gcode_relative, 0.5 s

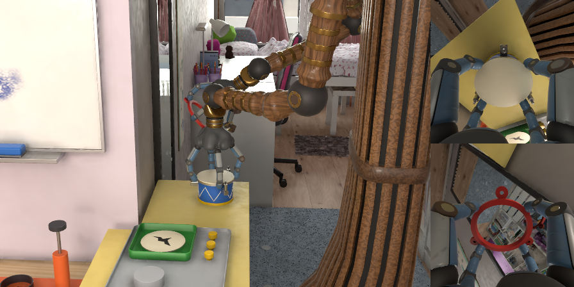R 511 -350 228, 76 -7 -65, 63 -21 75, 129, tips 0 -76 179, 74 0 179, 0 72 179, -74 0 179. L 430 -88 84, 0 0 -100, -96 -29 0, 122, tips 0 74 179, 70 3 179, 0 -68 179, -72 3 179. Camera 209 1738 829, 11 -94 -32, -99 -12 0

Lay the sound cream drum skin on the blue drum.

T1 G91 G1 X-1.7 Y6.1 Z-1.1 A-0.2 B1.0 C0.0 S113.9
T1 M100 (thumb) 0.0 1.9 -0.2
T1 M100 (index) 0.0 -1.0 0.5
T1 M100 (middle) 0.1 -1.0 -1.0
T1 M100 (ring) 0.2 0.1 -0.1
T2 G91 G1 X-0.2 Y0.0 Z14.6 A0.0 B0.0 C0.0 S131.2
T2 M100 (thumb) 0.0 12.1 0.5
T2 M100 (index) 18.8 -0.5 1.6
T2 M100 (middle) 0.0 -16.0 1.2
T2 M100 (ring) -17.7 0.0 1.1
